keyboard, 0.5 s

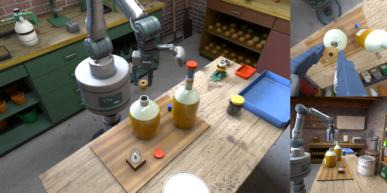R 3 594 706, 1 100 0, 100 -1 -8, 41. Camera 1813, -1 69 72, 100 2 0

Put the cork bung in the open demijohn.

> d1 f13 w1 x10
